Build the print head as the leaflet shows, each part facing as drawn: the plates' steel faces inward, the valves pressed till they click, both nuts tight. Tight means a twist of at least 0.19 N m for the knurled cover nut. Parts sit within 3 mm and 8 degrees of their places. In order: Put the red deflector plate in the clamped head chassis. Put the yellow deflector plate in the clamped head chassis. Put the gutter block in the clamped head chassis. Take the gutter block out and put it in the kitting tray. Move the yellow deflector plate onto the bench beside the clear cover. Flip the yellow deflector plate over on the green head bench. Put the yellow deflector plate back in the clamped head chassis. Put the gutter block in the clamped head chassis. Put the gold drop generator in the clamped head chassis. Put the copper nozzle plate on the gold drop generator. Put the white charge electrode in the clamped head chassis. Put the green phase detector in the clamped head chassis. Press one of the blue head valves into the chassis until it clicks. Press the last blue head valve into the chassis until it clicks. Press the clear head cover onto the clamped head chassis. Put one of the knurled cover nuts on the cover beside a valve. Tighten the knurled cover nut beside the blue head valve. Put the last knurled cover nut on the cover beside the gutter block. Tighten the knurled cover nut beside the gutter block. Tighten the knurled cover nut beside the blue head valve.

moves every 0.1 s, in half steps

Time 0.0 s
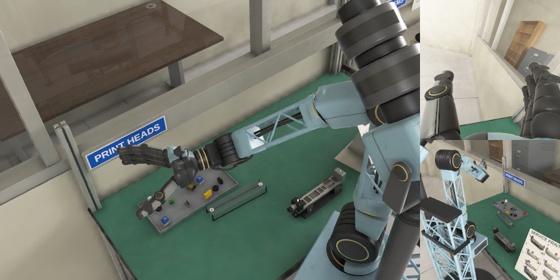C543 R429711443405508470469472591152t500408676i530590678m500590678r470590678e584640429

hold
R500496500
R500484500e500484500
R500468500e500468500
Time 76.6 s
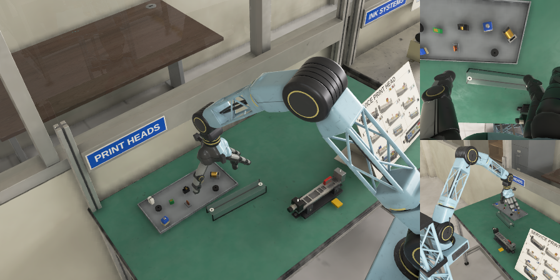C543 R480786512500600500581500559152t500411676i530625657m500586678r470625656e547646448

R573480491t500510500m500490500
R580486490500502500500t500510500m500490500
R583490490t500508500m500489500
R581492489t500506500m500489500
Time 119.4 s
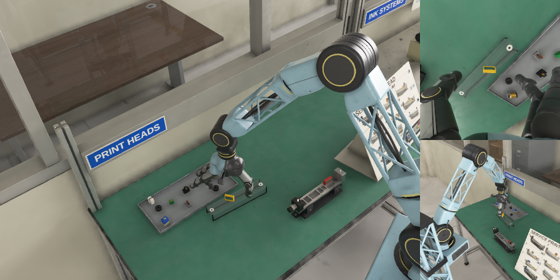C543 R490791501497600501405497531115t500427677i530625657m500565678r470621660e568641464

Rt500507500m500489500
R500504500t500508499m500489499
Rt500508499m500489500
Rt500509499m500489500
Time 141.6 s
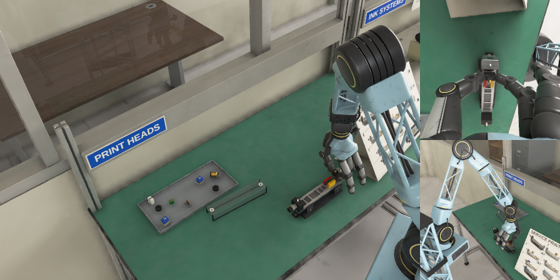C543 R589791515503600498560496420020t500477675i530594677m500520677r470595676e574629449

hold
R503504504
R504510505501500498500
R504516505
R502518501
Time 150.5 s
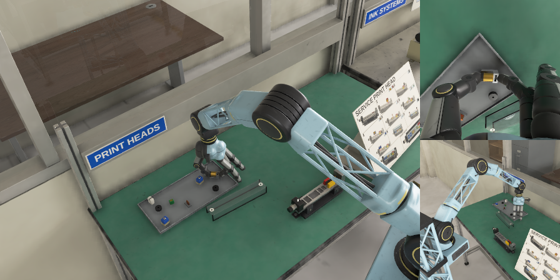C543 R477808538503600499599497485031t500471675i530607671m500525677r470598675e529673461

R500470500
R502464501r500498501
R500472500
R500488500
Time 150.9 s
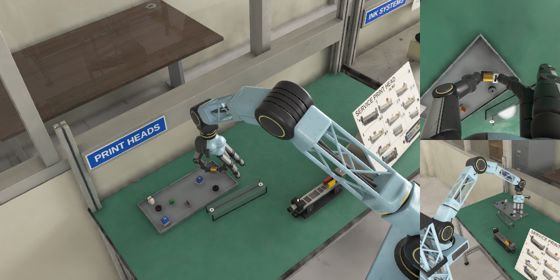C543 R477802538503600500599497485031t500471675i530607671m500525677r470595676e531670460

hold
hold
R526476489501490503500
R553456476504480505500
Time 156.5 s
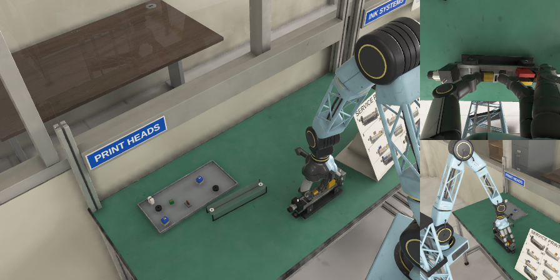C543 R568799499500600503581498559031t500471675i530608671m500526678r470595676e585625449

R500502500
R499502502
R499504502
R499502502
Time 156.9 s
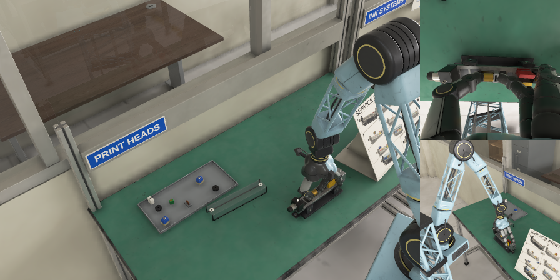C543 R568799500501600503581498559031t500471675i530608671m500526677r470595676e584626449

R499502502
hold
hold
hold
Rt500507498m500489497
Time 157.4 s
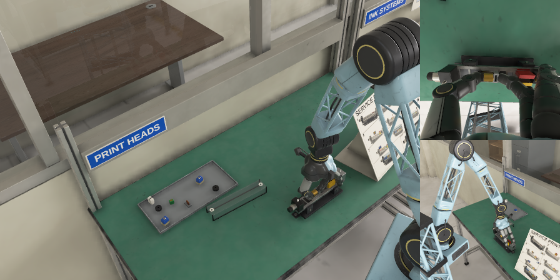C543 R567799500501600503581498559031t500471675i530608671m500526677r470595676e584626450

Rt500501500m500499500
Rt500499500m500501500
hold
Rt500499500m500501500
Rt500499500
Rt500496500m500504500
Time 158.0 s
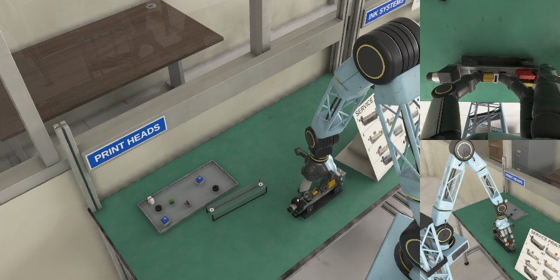C543 R567799500500600503581498559036t500469675i530608671m500528678r470595676e584626450

Rt500496500
Ri500501499r500502499
Rt500499500i500508494m500502500r500515492
Ri500511492r500520489
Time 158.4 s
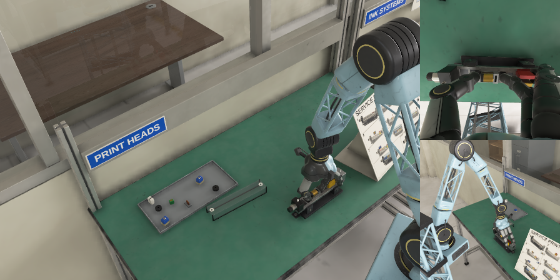C543 R567799500500600503581498559043t500465675i530607671m500532678r470599674e584626450

Ri500511492m500501500r500522486
Ri500507495r500514490
Rt500499500i500509492r500509493
R497482501500496500500i500505495r500505495
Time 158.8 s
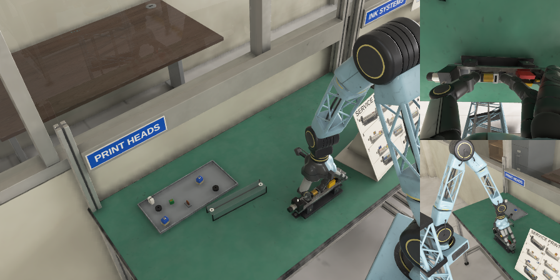C543 R567799500500600503581498559044t500465675i530617663m500532678r470621660e584626450

R491450500500488500500i500505495
R462430500502474501500t500503500i500506494m500497500r500503497
R417434503505458503500t500507500m500495500
R383452508512450504500t500510500
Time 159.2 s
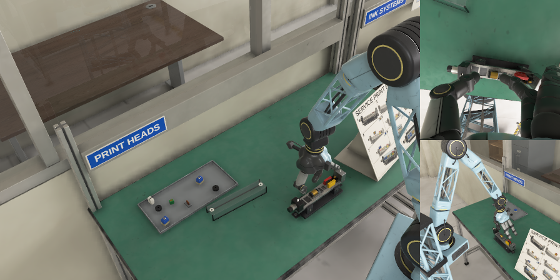C543 R562789500499600504572498569042t500466675i530618663m500531678r470620662e588621440

R370468505517450507500t500504500m500495500
R367478504519452510500t500504500m500495500
R366486505518454512500
R363492506515456510500t500504500i500505495m500495499
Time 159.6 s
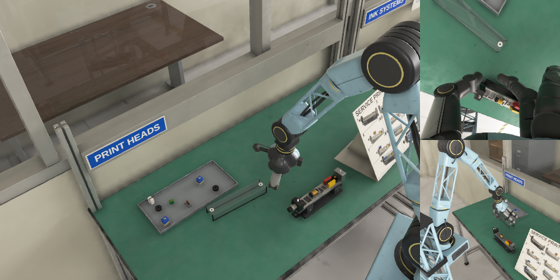C543 R530782502489598516539490592028t500473675i530619662m500524678r470620661e583622437

R364496509511456506500t500500501i500506495m500499500e458522523
R362500508509456500500t500501500m500497499e450530530
R364504509506458497500t500506498i500502498m500490497r500501499e442536532
R362508508503458495500t500501500i500503497m500500501r500505496e433544537
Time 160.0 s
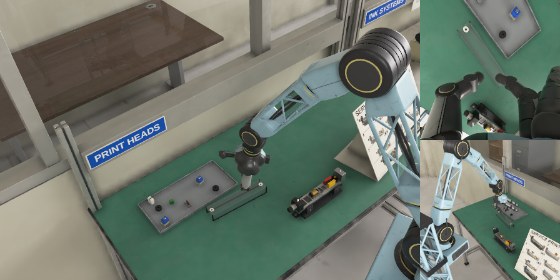C543 R501781503484597518508484598021t500475675i530623659m500520677r470620661e572628442

R361512510497456489500i500502498
R366518510493456483500r500505496
R374522510492458482500r500504496
R383530508492458485500t500499500r500502498
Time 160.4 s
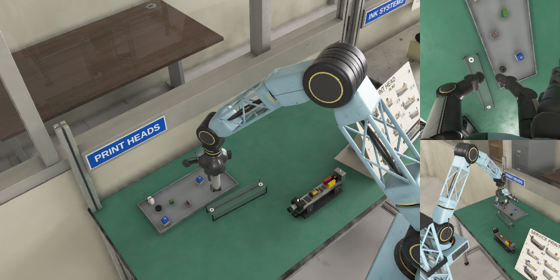C543 R473785505492599509474489596023t500476676i530624657m500522678r470624658e555642452

R392542508495456488500m500501500e413586531
R398554504496456491500e417590524
R429562501498464495500
R467562503500478500500
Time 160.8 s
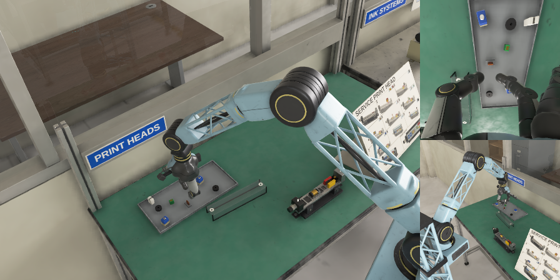C543 R452796505498600504446496584024t500475676i530625657m500523678r470625657e538660459

R492540502501490503500
hold
hold
hold
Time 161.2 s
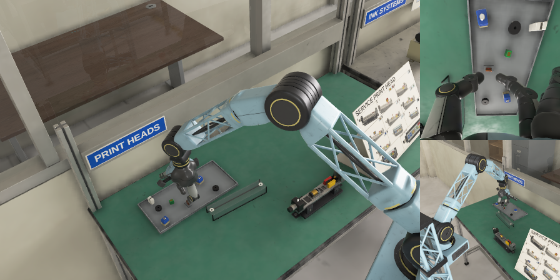C543 R451801506497600504442495581025t500475676i530625657m500523678r470625657e536663460

hold
R499518497
R498534495
R497538496
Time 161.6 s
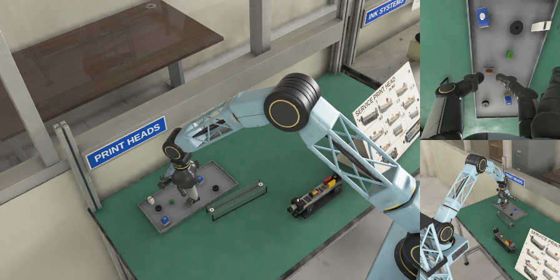C543 R451803505497600504442495581025t500475676i530625657m500523678r470625657e535665461

R498528499t500501500m500498500
R502516501t500504500m500494500
R502510501
Rt500504500m500494499
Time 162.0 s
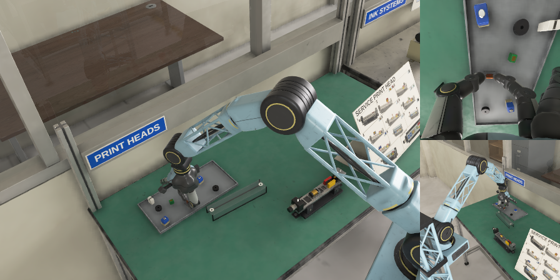C543 R451808505497600504442495581020t500477676i530625657m500520678r470625657e534667461

Rt500504500m500494499
R500500500t500504500m500495500
Rt500501500m500497499r500499501
Rt500505498i500495504m500491496r500495504
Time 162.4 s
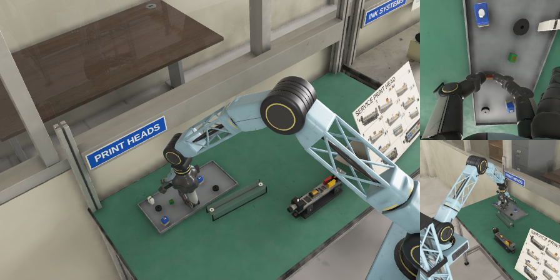C543 R451809505497600504442495581013t500480676i530625657m500516679r470625657e534667461

Rt500509496i500493506m500485493r500493506
Rt500510496i500493506r500493506
Rt500510496i500492506m500484494r500492506
Ri500492506r500492506
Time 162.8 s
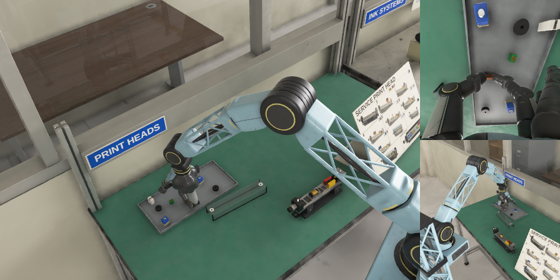C543 R451809505497600504442495581011t500481675i530617664m500515678r470617664e534667461

Ri500492506r500492506
R500494500i500492505r500492505
R500484500i500492505r500492505
R500470500i500492504r500493504
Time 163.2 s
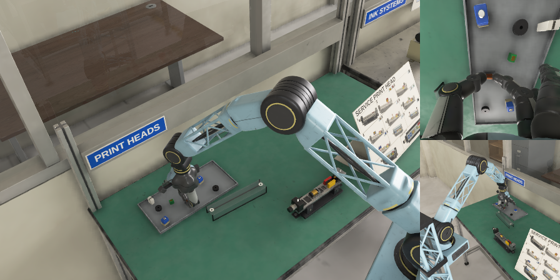C543 R450807505497600504442495581011t500481675i530606671m500515678r470606671e534667461

R503462499i500492504r500493504
R500474500
R500490500i500493503r500495502
hold
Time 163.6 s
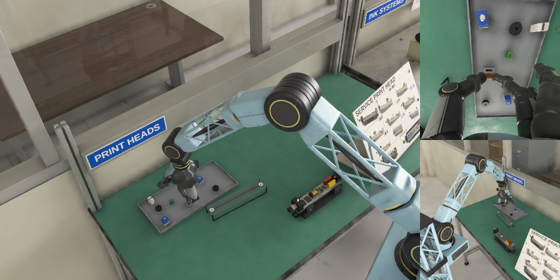C543 R451802505497600504442495581011t500481675i530598675m500515678r470599674e536664460

Rr500497501
R504496500r500497501
R525480500
R553462499501498503500
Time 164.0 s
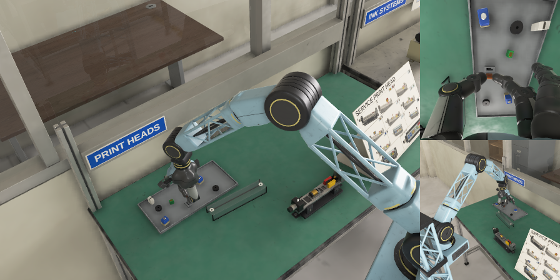C543 R453801505497600504442495581011t500481675i530595676m500515678r470596676e537662460

R588456497504498509500
R613466497509500514500
R624476496512500516500
R627480495512500516500
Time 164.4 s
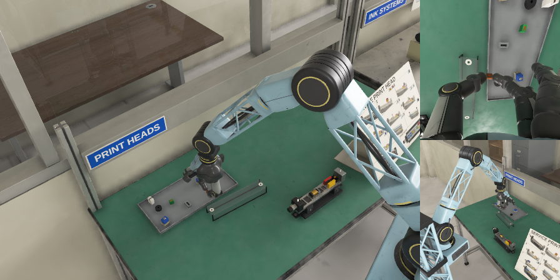C543 R474793505488599511443484580011t500481675i530595676m500515678r470595676e554644455

R627484495511500513500
R627486495510500510500
R625488494
R626490497504500497500
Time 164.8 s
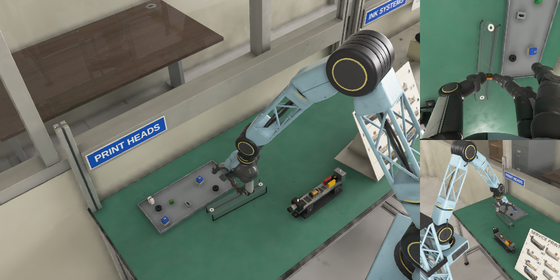C543 R498790504480596518444474579011t500481675i530595676m500515678r470595676e572631450

R625492499
R624492498499500493500
R625492499494502490500
R623494500491502486500
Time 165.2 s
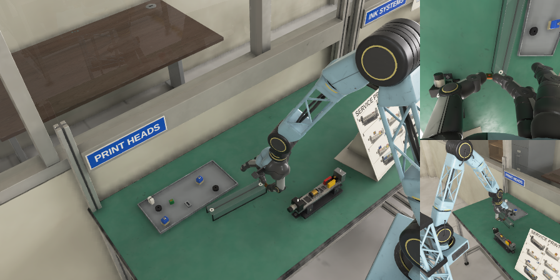C543 R525788503482597519443474578011t500481675i530595676m500515678r470595676e586624447

R623496500488500484500
R623498500484500483500e560488511
R624498501483500484500
R620502501486500488500
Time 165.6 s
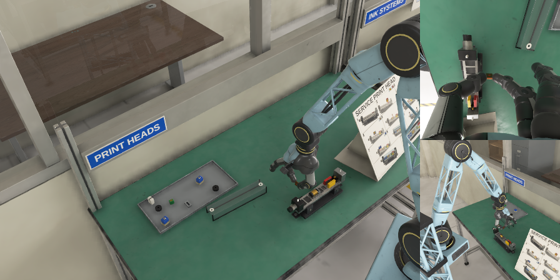C543 R555788503493599509441489580011t500481675i530595676m500515678r470595676e599621448

R594510498490500493500
R564518500494500494500
R531514501
hold
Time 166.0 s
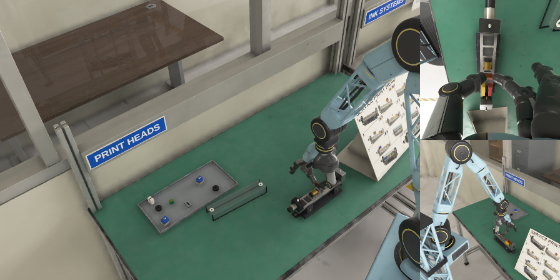C543 R570791503497600504441494581011t500481675i530595676m500515678r470595676e604621450

hold
R499500502
hold
hold
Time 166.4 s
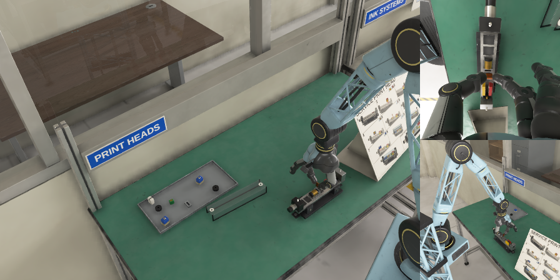C543 R570791503497600504441495581011t500481675i530595676m500515678r470595676e604622451

hold
R499508497
R498516495500502500500
R500514496
R501508498
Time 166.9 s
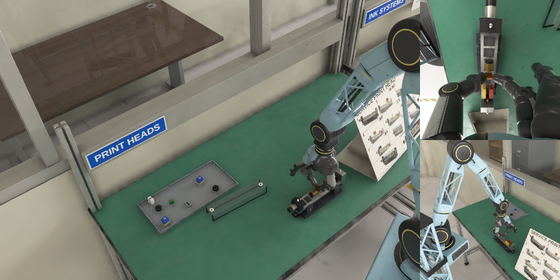C543 R570793502497600504442495581011t500481675i530595676m500515678r470595676e603622452

R502504501
R499504502
R499504502
R501502498
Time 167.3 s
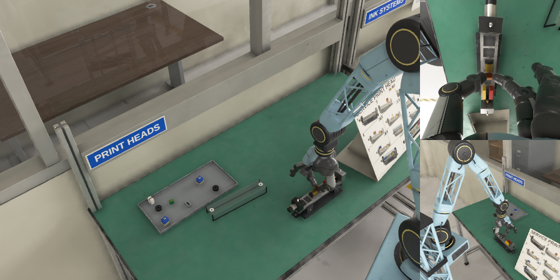C543 R570794502497600504442495581011t500481675i530595676m500515678r470595676e602623453

hold
R503500499
R504502502
R503502504
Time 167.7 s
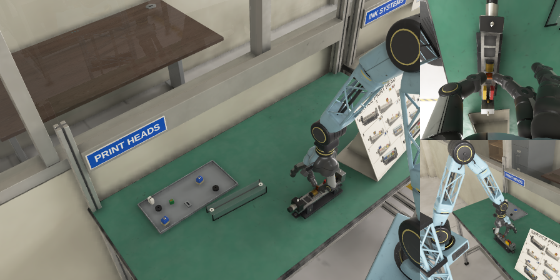C543 R570794502497600504442495581011t500481675i530595676m500515678r470595676e602623453

R498502504
hold
R498500499
R499502497
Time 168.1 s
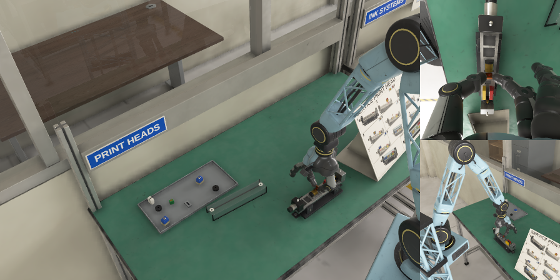C543 R570794502497600504442495581011t500481675i530595676m500515678r470595676e602623454

hold
R500506500
R500508500
R500508500
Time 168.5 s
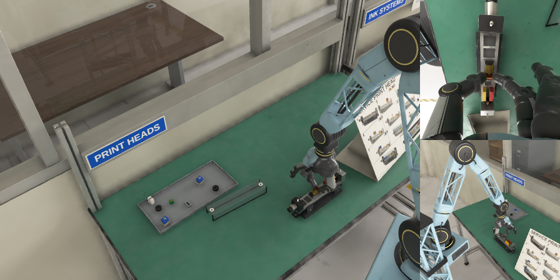C543 R570796502497600504442495581011t500481675i530595676m500515678r470595676e602624455

hold
R500502500
hold
hold
Rt500507498m500488495
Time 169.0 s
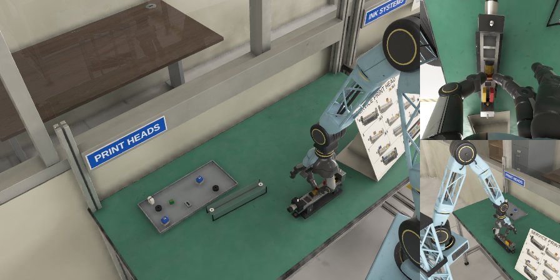C543 R570796502497600504442495581011t500481675i530595676m500515678r470595676e601624455

Rt500502499m500496498
Rt500499500m500501500
hold
Rt500499500
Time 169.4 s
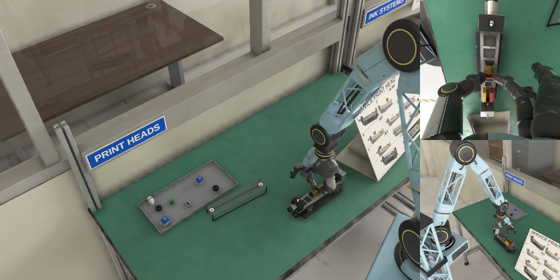C543 R570796502497600504442495581014t500479675i530595676m500516678r470595676e601624455

Rt500499500m500501500
Rt500497500m500503500
Rt500496500m500504500
Rt500496500
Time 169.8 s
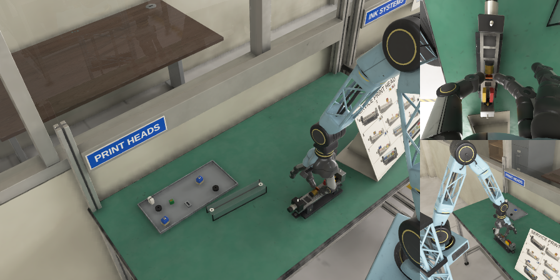C543 R570796502497600504442495581020t500476675i530595676m500519678r470595676e601624455

Rm500501500
Rt500499500i500513493m500502500r500513493
Rt500501500i500520489r500520489
Rr500520488
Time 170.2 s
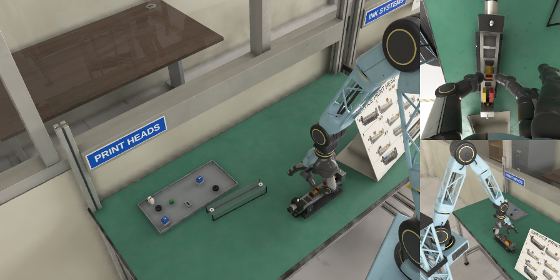C543 R570796502497600504442495581023t500475676i530606670m500521678r470606670e601624455

Ri500514490r500516489
R498494499t500499501i500511491m500502500r500511492
R489474499t500497501i500509493m500503500r500507494
R472454501t500497500m500503500r500503497
